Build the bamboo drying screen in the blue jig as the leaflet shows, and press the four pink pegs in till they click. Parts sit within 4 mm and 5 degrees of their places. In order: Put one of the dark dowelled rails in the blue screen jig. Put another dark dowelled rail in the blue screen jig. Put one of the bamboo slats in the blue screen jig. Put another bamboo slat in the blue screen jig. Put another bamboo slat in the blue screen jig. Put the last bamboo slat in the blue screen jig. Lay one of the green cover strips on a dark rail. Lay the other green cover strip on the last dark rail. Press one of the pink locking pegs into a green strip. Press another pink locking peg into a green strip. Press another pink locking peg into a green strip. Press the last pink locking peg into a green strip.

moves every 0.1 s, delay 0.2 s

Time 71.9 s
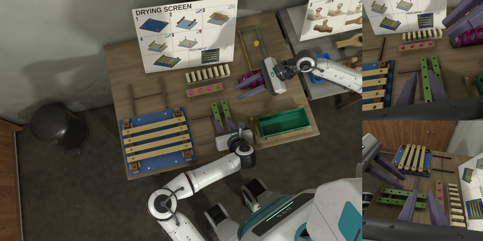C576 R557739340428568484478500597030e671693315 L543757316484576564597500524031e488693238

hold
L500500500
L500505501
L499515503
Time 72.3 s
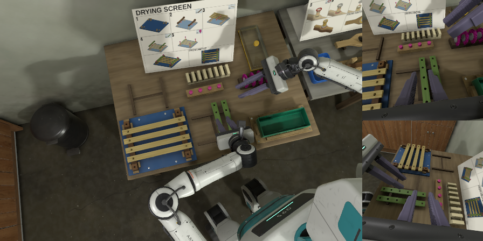C576 R558739340429568484477500597030e672693314 L544757316485576564597500523031e489693239

L499523503e501511502
Re500500500 L500528502e503513502
L500527501e503514502
L500525500
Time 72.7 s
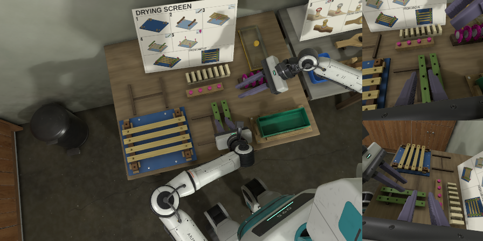C576 R558738340429568484478500597030e672693314 L544764318485576564597500523031e489696239

L500519500
L500513500
L500508500
L500504500
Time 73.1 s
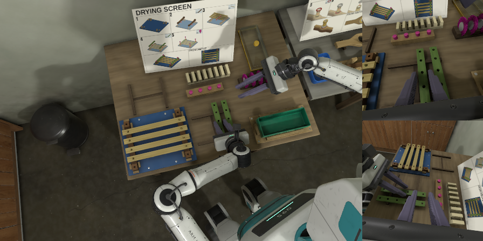C576 R558739340429568484478500597030e672693315 L544774318485575564597500523031e491702240

hold
hold
L500499500500500500469
hold
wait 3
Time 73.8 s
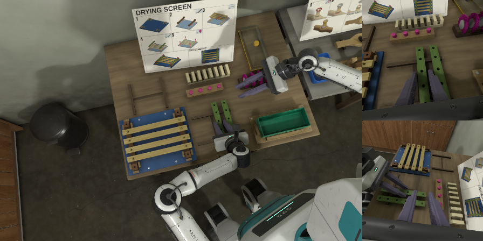C576 R558739340429568484478500597030e672693315 L544776318485576564597500523031e491704240

hold
L500499500
L500490500
L498480500
L490470498
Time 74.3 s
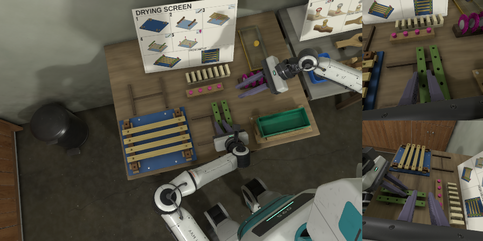C576 R558739340429568484478500597030e672693315 L544775318485576564597500523023e491704240

Re500500500 L479465495e482475485
L465473492e473478475
L454485490e470488468
L450495489e469494463
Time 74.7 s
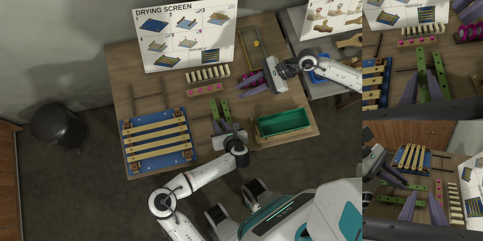C576 R558739340429568484478500597030e672693315 L539763317485575564597500523023e486696236

L450499488e472496462
L454502489e476498463
Re500498500 L460505491
L468509493
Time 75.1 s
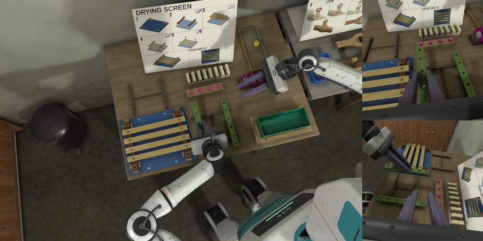C576 R558738340429568484478500597030e672694314 L518760312485575564597500523023e473692221

L477512495
L488514497
L496512499
L499507500
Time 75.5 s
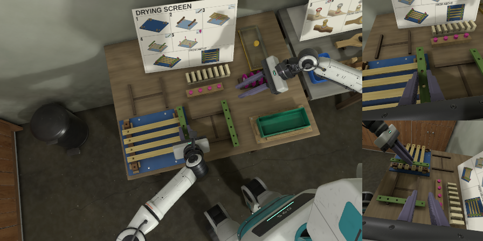C576 R558738340429568484477500597030e672693314 L504763308485576564597500523023e467693210

L500502500
hold
hold
L500503500
L500507500
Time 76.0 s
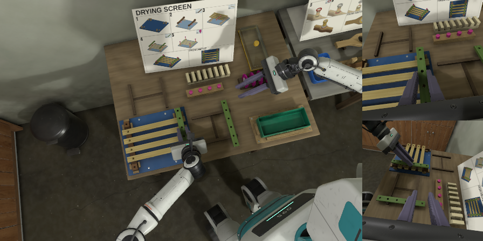C576 R558739340429568484478500597030e672693314 L503766308485576564597500523023e467695210

L500509500
L500508500
hold
L500501500
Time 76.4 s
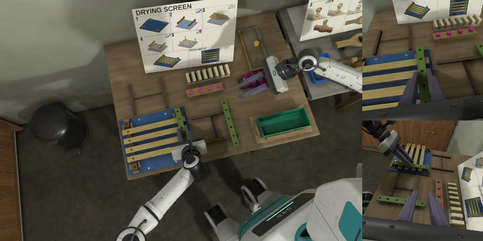C576 R558739340429568484478500597030e672693314 L503769308485576564597500523023e467697210

L500501499500501500500
hold
hold
L500500500500500500510
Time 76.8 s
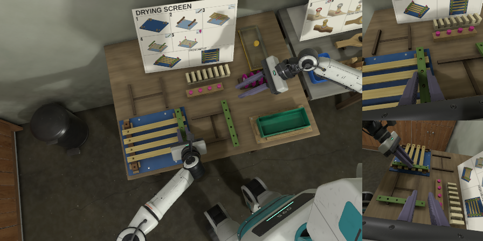C576 R558738340429568484478500597030e672693314 L503770308485575564597500523023e467698210

L500500500500500500508
hold
hold
L500498500
L501489501
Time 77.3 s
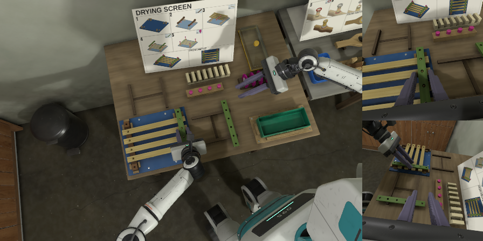C576 R558739340429568484478500597030e672693314 L503770308485575564597500523031e467698209

L505479502501500500500
L519476504
L535480506502500501500e512489524
L545488509502500501500
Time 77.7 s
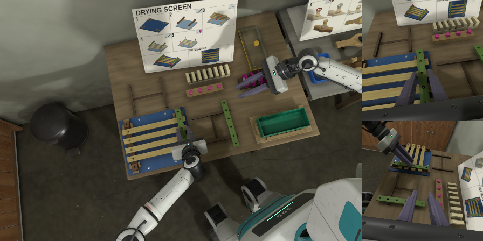C576 R558739340429568484478500597030e672693314 L504765308485575565597500523031e467696209

L549495510503500501500
L550499509503500500500
L550499509503500500500e530504537
L549500509503500501500
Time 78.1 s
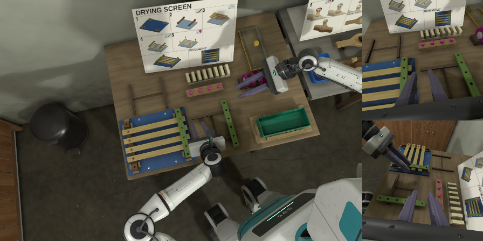C576 R558739340429568484478500597030e672693314 L522760312484573567597500523031e474694222

L548500509503500501500
L543502508502500500500
L536504507502500500500
L525507505
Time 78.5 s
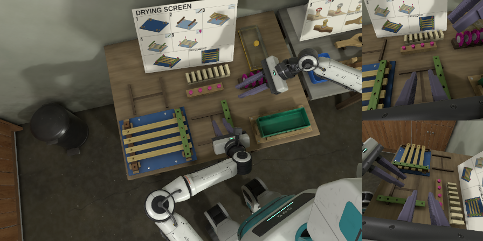C576 R558739340429568484478500597030e672693314 L543759316484570570597500523031e488697238

L515509503501500500500e514503509
L506507501e507502504
hold
L500500500
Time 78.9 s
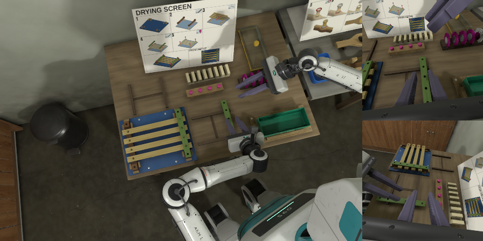C576 R558739340429568484478500597030e672693314 L555762318483568571597500523031e498700245

hold
L500501500
L499510502
L499519505
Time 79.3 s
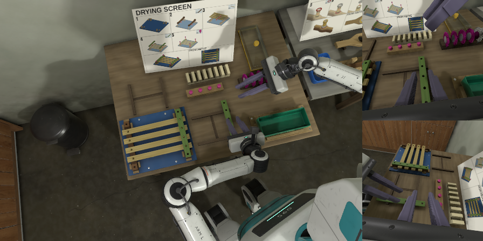C576 R558739340429568484478500597030e672693314 L555763318483568571597500523031e498700245

L499523505
L499522503
L499517501
L500512501
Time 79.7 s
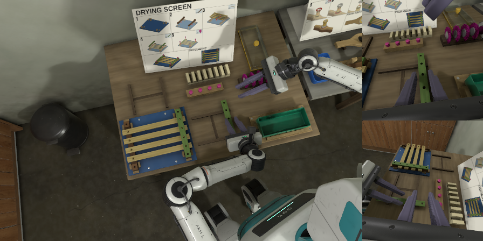C576 R558739340429568484478500597030e672693315 L555771320483568571597500523031e499704245

L501507500
hold
hold
hold
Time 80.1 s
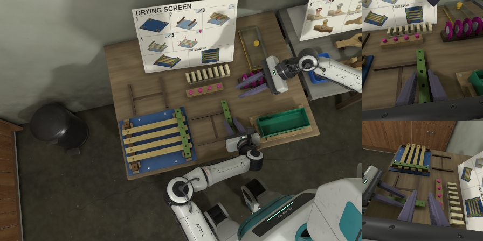C576 R558739340429568484478500597030e672693315 L555775320483568571597500523031e499708245

L499499500500500501469
hold
L500500500500500500500
hold
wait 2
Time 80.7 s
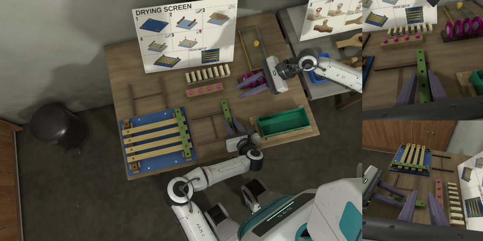C576 R558739340429568484478500597030e672693315 L555775320483568571597500523027e500708245

L500495500
L501486500e498489501
L496475499e492483498
L486466496e483477492
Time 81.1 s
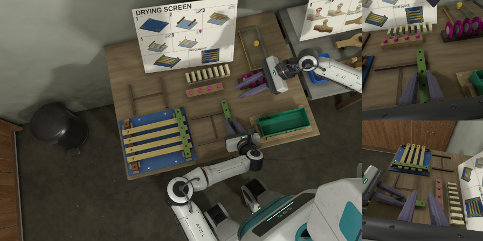C576 R558739340429568484478500597030e672693314 L555775320483568571597500523023e499707245

L472468493e473476484
L460479491e465483476
L452490489e462490468
L449496489e461494463
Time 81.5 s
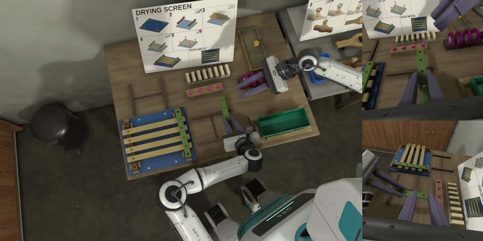C576 R558739340429568484478500597030e672693314 L548762319483568571597500523023e493698242

Re499498500 L448499489500500500500e465495461
L448501488e470495460
L449501488e473497458
L449499488e476494457
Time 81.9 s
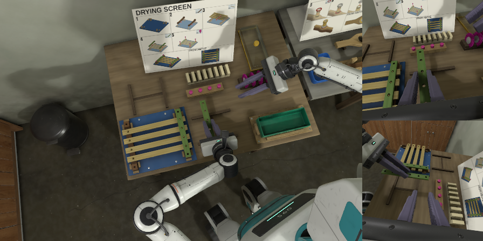C576 R558739340429568484477500597030e672693314 L527759314484568572597500523023e476695226

L448500488e479495456
L449499488e483496457
L449501488e487499459
L448499489e490496461
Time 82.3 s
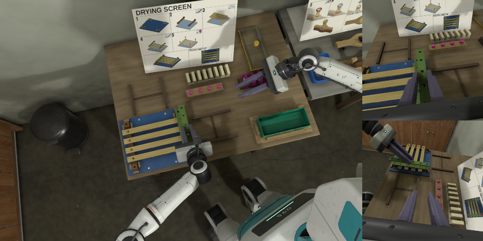C576 R558738340428568484478500597030e672692314 L504759308484568571597500523023e466693207

L448500488e493496464
L448500488e496496469
L449501488e497496470
L450499488e499496476
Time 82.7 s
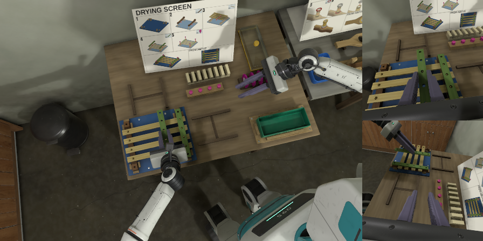C576 R558738340428568484478500597030e672692314 L481759303484568571597500523023e461692190

L452501489500499500500e499499479
L457503490e500499486
L465507492e500500490
L473511494e500502496
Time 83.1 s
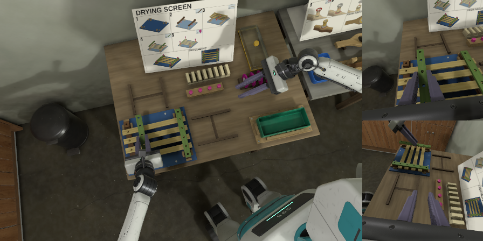C576 R558738340429568484478500597030e672692314 L459759298483568571597500523023e460691179

L483513496
L493512498
L499509500
L500504500
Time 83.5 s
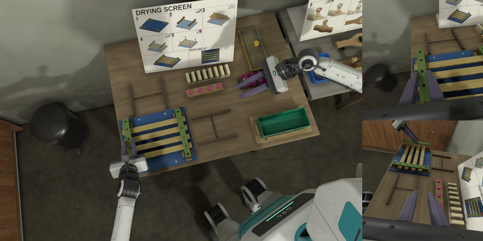C576 R558739340429568484478500597030e672692314 L447764295483568571597500523023e460691177

L500501500
hold
hold
L500503500
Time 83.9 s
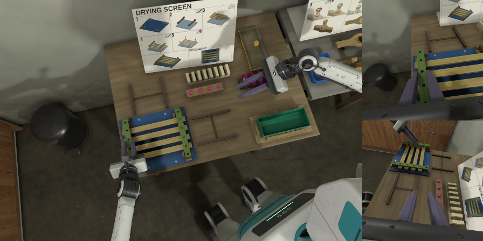C576 R558738340429568484478500597030e672692314 L447766295483568571597500523023e460692177

L500507500500501500500
L500509500
L500509500
hold
hold
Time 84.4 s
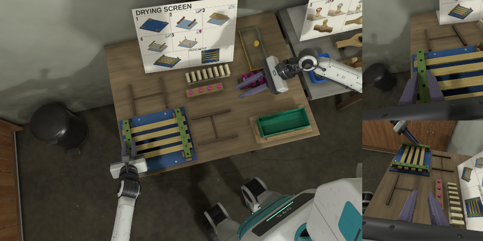C576 R558739340429568484478500597030e672692314 L447769295484568571597500522023e460693178

L500500499
hold
L500500500500500500510
L500500500500500500506
hold
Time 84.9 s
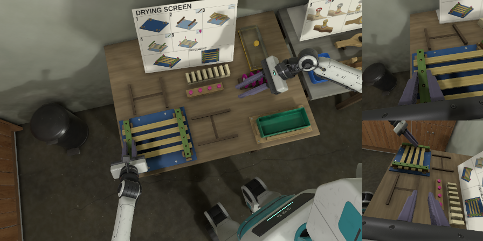C576 R558739340429568484478500597030e672692314 L447770295484568571597500523023e460694178

hold
R501500501 L500499500
R508500505 L501489501
R516500511 L505478504500501500500
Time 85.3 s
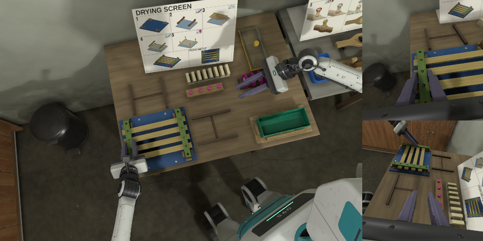C576 R558739340429568484478500597030e672692314 L447770295484568571597500523029e460694178

R525500516 L518475513500504500500e501487507
R531500520 L532480522500507500500e501489517
R531500520 L540488528501509500500e501494522
R528500518 L543495529501509500500e502497527
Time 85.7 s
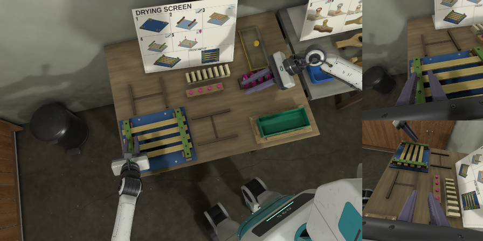C576 R566738345429568484478500597030e675693313 L452761299486568572598500519029e460691178

R522501514500500499500 L544499530501509500500e504497531
R516501510 L545500530501509500500e505499531
R509500506 L545499530501509500500e507499533
L545500530501509500500e509499534
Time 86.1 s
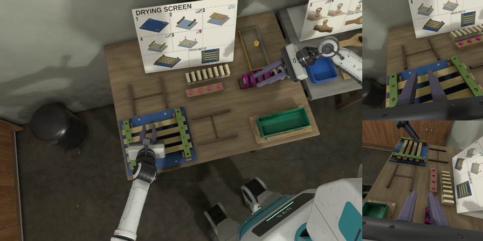C576 R577739352429568484477500597030e679694311 L471759312496567574600500505029e462689190

L544500529501509500500
L544500529501509500500
L544499529501510500500
L545500529501510500500e518499536
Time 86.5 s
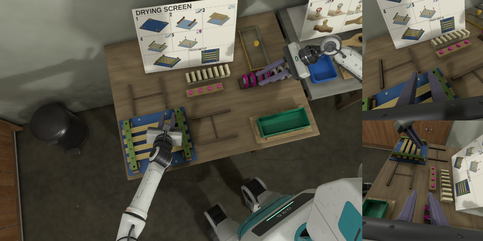C576 R579739354429568484478500597030e679694311 L491759325506566575600500491029e465688205

L545499530501509500500e520497534
L544499529501509500500
L544500529501509500500
R500500500 L544500529501509500500
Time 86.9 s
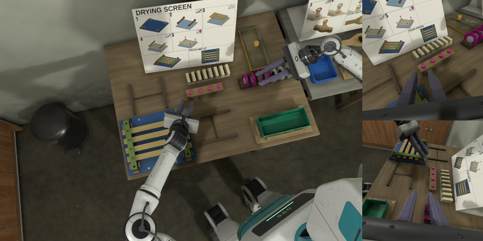C576 R579739354429569484478500597030e679694311 L511759338517566573597500477029e473688220

L544500529501509499500
L543499528501509499500
L538500525501508500500
L532500521501506500500
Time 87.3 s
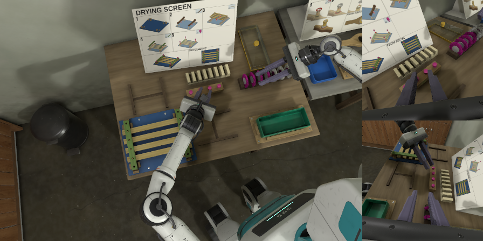C576 R579739354429569484478500597030e679694311 L530759351528565571593500464029e484693234

L525500516501505500500
L518500512501504500500
L509500507
hold
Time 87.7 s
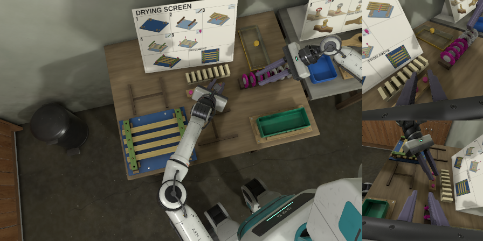C576 R579739354429569484478500597030e679694311 L543759359535564568589500455029e495700243

hold
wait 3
L499499500
hold
hold
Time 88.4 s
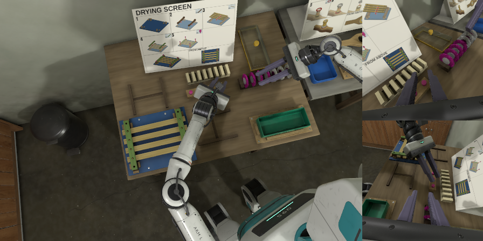C576 R579739354429568484478500597030e679694311 L545759360535564568589500454029e497702244

hold
L501510502
L502520505
L503524505
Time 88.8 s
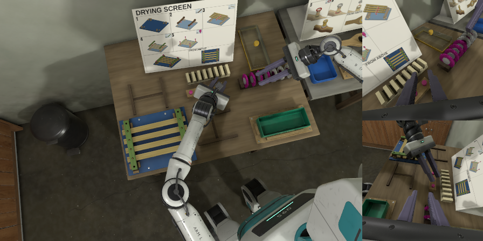C576 R579739353429568484478500597030e679694311 L544759360535564568589500454029e497701244

L502522503
L501518501
L501513501
L500507501
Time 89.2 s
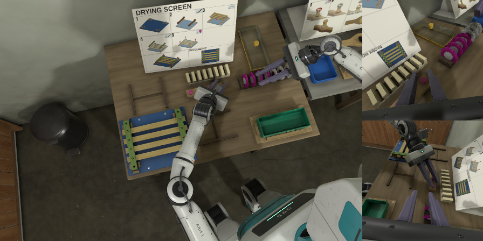C576 R579739353429568484478500597030e679694311 L545769362535564568589500454029e500708246

hold
hold
L500499499500500500471
hold
L499500500
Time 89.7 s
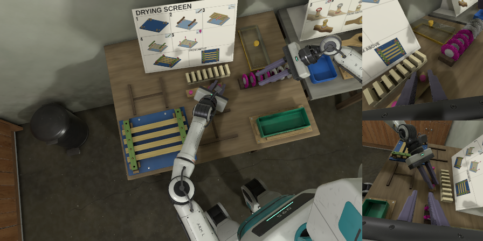C576 R579738353429568484478500597030e679694311 L545772362535564568589500454029e502711246

hold
hold
hold
L501498500
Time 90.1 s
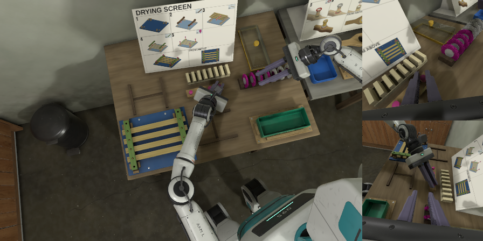C576 R579739354429568484478500597030e679694311 L545772362535564568589500454015e501710246

L501490500
L499480498
L493473486500498500500
L486473472500497500500e466459481
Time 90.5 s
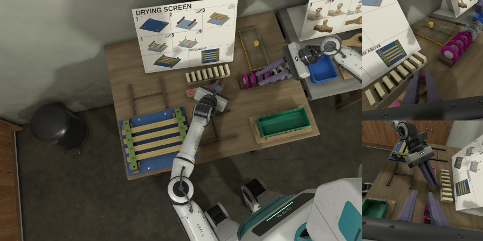C576 R579739354429568484478500597030e679694311 L545769362535564568589500454015e501709246

L480482460500496500500e465456476
L478492453499495500500e466464470
L478499449499495500500
L477502449499495499500
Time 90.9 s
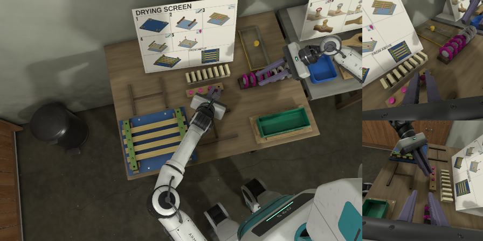C576 R579739353429568484478500597030e679694311 L539759349531564571591501459015e489693239

L477502449499494499500
L477501450499494500500
L477501451500495500500e474506454
L477501451500495500500
